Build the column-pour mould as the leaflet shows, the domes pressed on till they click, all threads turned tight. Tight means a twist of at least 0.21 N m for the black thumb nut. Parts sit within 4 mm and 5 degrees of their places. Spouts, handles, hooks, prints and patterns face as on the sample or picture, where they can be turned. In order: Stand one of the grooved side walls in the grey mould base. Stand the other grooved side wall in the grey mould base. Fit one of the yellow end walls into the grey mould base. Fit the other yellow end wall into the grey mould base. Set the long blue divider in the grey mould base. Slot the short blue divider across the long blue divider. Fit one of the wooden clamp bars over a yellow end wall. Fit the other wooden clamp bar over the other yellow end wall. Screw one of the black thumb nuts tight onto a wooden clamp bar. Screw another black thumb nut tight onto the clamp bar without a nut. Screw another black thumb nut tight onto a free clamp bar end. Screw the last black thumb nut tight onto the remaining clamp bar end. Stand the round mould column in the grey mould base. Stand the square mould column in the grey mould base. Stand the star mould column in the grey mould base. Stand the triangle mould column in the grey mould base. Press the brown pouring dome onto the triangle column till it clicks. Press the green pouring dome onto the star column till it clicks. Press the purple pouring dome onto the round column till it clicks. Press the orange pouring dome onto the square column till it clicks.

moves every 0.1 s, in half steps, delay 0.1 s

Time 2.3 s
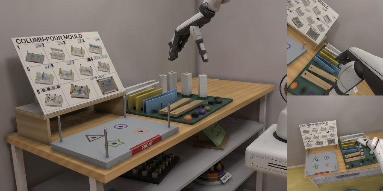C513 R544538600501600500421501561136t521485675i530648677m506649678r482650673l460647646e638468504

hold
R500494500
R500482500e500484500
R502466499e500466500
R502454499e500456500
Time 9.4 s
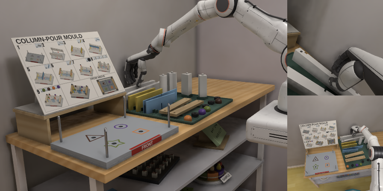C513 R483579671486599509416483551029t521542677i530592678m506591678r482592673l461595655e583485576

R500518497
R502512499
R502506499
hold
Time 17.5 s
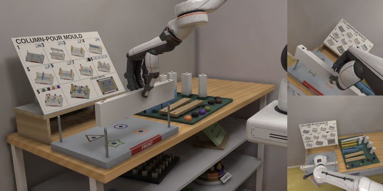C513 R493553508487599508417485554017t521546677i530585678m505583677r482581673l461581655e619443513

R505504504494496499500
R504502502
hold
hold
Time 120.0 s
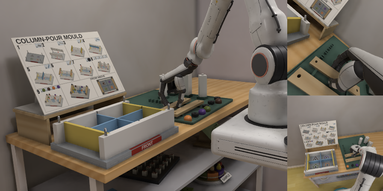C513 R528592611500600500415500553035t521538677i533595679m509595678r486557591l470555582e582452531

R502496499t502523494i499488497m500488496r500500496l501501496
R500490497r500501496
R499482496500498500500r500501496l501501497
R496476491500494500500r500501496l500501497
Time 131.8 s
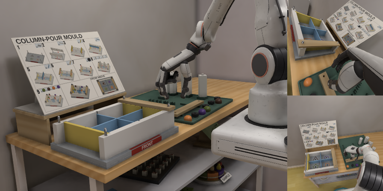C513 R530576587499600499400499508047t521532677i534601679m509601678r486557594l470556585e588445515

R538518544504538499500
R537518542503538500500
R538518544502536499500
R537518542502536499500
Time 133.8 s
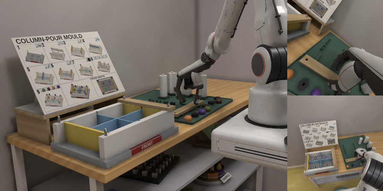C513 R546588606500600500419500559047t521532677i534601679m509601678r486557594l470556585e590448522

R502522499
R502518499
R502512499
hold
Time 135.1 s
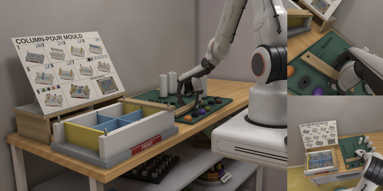C513 R546593606500600500419500558039t521536677i534596679m509596678r486557594l470556585e589449526

Rt500504499i499496499m500498499
Rt501512497i499493498m500495498r500501497l500500497
Rt502519495i498491497m500492497r500500496
Rt502522494i499489497m500491496r500500496l501500496
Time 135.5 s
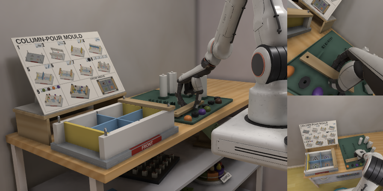C513 R546593606500600500419500558036t521537677i534594678m509594678r486557592l470556583e589449526

Rm500490497r500500496l501501496
R499492498r500500496
R498482497t502520495r499500496l501501497
R493472490500498500500r499501496l500501497
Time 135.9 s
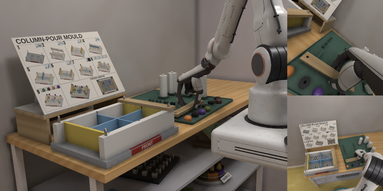C513 R546592606500600500419500558035t521538676i534594678m509594678r486557587l470557579e589448524

R487462482500494500500
R479450473500490500500r500501496l500501497
R469440463500486500500
R458434454500482500500r500501496l500501497
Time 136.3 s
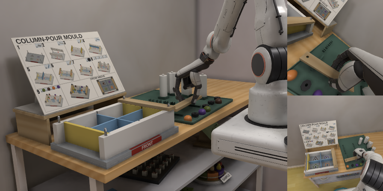C513 R542583601500600500416500554035t521538676i534594678m509594678r486558583l469558575e590445515

R450430447498480501500
R444432439498476501500
R442442436497474500500m499490496r499502499l500501499
R437450432497472500500
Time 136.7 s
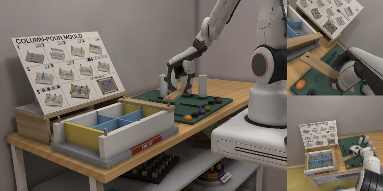C513 R531569590500600501408500540035t521538676i534594678m509594678r486559580l469559573e592443501

R436460430498472501500
R432470428498472501500
R430480425497470502500
R427490422497468502500
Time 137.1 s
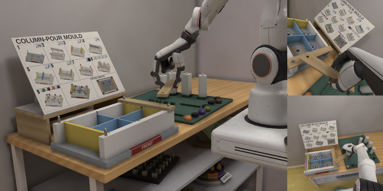C513 R517561575501600501402501520035t521538677i534594678m509594678r485560580l468560572e594442496

R426496420497468502500
R425498418498468501500
R422498418498468501500
R425498418497468502500
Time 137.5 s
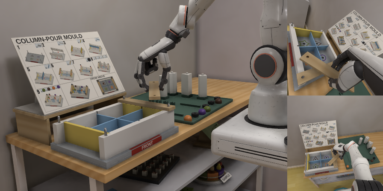C513 R501560558501600501400501496035t521538677i534594678m509594678r485560580l468560572e591442497

R425498418497468502500
R426498420498468504500
R425498418498468504500
R425498418497468502500
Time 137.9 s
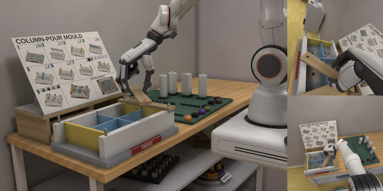C513 R485560541501600501404502473035t521538677i534594678m509594678r485560580l468560572e585443500

R425498418497468502500
R426500420497470502500
R426498420498468504500
R425498418498468504500
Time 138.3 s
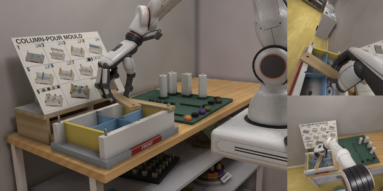C513 R469560523502600501413502452035t521538677i534594678m509594678r485560580l468560572e574445503

R425498418497468502500
R430502422497470502500
R433506427497472502500
R443510437498476504500
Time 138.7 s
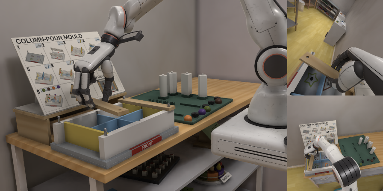C513 R454561507501600501426502433035t521538677i534594678m509594678r485560580l468560572e560450504

R453512448498480504500
R468512462497486502500
R477514475497490502500
R487514485498494501500t503521495i498489497r500501499
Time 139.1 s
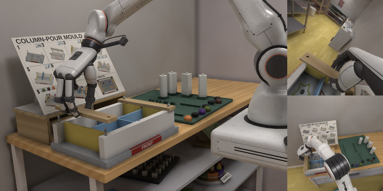C513 R444564496501600501436501423035t521538677i534594678m509594678r485560580l468560572e551455503

R497510495
R502504499
hold
hold
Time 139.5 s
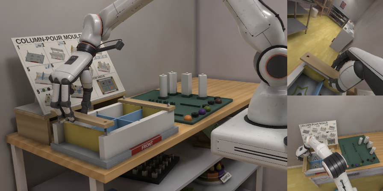C513 R443566495501600500437501422035t522538677i534594678m509594678r486561579l468560572e550456503

hold
R501500502498498501500
R502504503
R501508504497498500500
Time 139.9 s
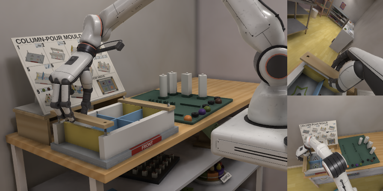C513 R442567495500600500438500422035t522538677i534594678m509594678r486561579l468560572e549456504

R502510503497500500500
R501510502
R503508500498500501500
R503506500
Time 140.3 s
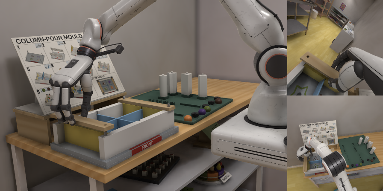C513 R442569495501600498438499421035t522538677i534594678m509594678r486561579l468560572e548457504

R503504500
hold
hold
hold
R504500502502500499500
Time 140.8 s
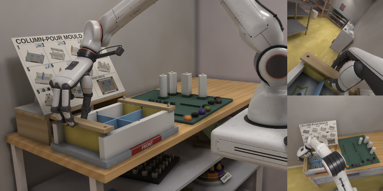C513 R442570495500600498438499421035t522538677i534594678m509594678r486561579l468560572e547458505

R504504502t501521494m500492497r500501500
R501504502
hold
hold
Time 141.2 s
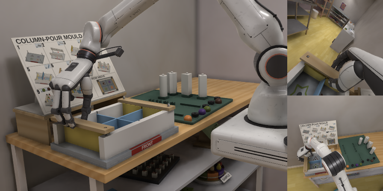C513 R442571496501600499438500421035t522538676i534594678m509594678r486561579l469560572e547458505

R503496498
R503498498
R506498498
hold
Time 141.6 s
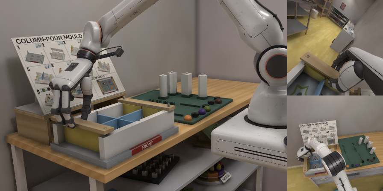C513 R442571495501600499438500422035t522538676i534594678m509594678r486561579l469560572e547458504

R507498503500498500500
R505498504
R502500503
R501502502
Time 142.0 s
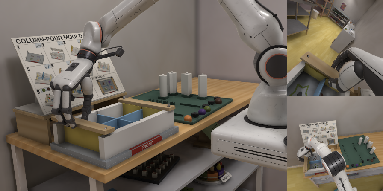C513 R443571496501600499439500421035t522538676i534594678m509594678r486561579l469560572e547458505

R502504499
hold
hold
hold
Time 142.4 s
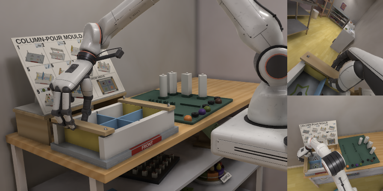C513 R442572496501600499439500421035t522538676i534594678m509594678r486561579l469560572e546458505

hold
R503500500
R501502502
R502504503
R504504502
